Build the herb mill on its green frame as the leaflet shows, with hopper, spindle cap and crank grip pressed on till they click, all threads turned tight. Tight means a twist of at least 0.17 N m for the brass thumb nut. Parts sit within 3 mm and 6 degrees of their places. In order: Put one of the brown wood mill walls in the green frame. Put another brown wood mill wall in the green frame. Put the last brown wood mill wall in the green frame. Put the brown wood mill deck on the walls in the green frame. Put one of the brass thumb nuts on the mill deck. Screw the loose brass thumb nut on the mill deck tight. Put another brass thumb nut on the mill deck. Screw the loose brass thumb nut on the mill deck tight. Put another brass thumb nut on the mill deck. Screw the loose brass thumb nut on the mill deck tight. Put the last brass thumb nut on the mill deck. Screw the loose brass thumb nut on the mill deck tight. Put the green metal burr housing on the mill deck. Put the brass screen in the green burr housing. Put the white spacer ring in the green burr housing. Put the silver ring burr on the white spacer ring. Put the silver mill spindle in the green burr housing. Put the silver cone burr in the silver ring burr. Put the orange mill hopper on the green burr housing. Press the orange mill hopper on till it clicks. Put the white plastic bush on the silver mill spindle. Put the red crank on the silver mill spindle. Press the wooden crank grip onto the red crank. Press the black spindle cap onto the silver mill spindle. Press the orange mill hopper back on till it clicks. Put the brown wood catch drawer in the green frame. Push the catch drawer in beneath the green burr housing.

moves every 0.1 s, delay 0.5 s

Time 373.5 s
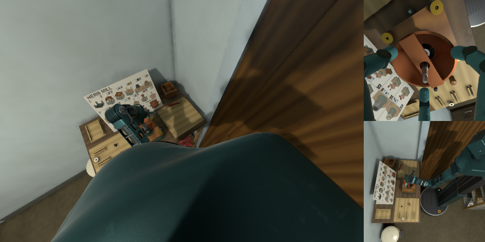C563 R443657325500600500458500409090t500447653i546526653m454527652e472635267

R501511499m501500501
R501513499
R501515499499500499500
hold
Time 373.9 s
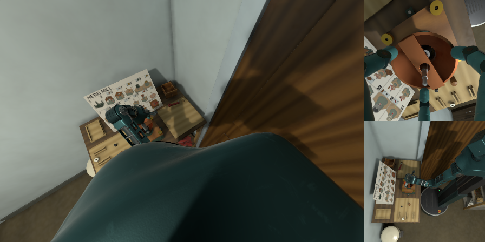C563 R442658325500600500458500409090t500447653i546527652m453527652e472635267

Rm502499502
R500513499i501501502
R500510499
R500506499
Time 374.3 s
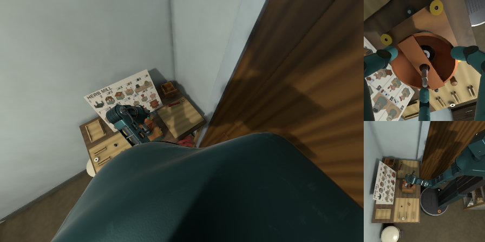C563 R442658326499600500458500409090t500447653i546526651m453527652e472635268

R500502500
R499499500
R500496499i502501501m502499501
R500494499i501500500
R500494500i499500499m500500499
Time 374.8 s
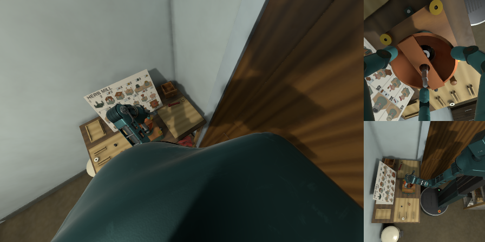C563 R442658326499600499458499409090t500447653i546526652m453527652e472635268

hold
Rm499501499
R500500500
hold
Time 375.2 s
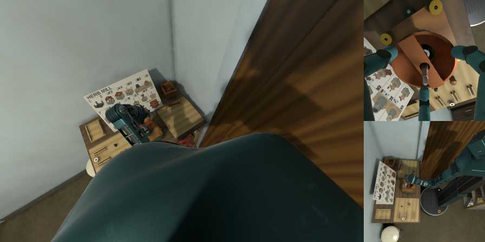C563 R443657325500600499458499409090t500447653i547527653m454526653e472635268

hold
R500488500t500503500i497498500m503498500
R500477500500499500500t500509500i492495500m508495500
R500472501500495500500t500512500i490494500m510494500
R500475500500489500500t500512500i490494500m510494500
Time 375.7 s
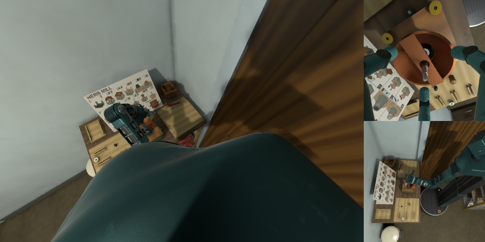C563 R443655325501600499458500409090t500447653i546527652m454526653e471634268

R500479500500484500500t500512500i490494500m510494500
R500482500500482500500t500512500i490494500m511494500
R500484500500481500500t500501500i496498500m504498500
R499485500500480500500t500508498i490494497m510494497
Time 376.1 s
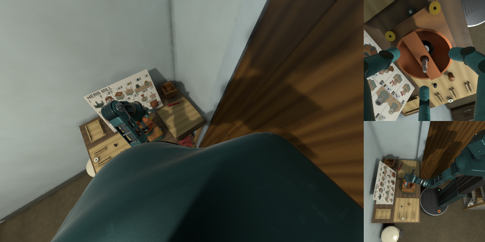C563 R443648325500600500461500408074t500455653i539523652m461523653e469633271

R497487499500480500500t500503500i498499500m502499500
R495489497500480500500t500502500i499499500m502499500
R490493494499480500500t500510496i487493495m513492495
R483499491499481500500t500501500i499500500m501499500
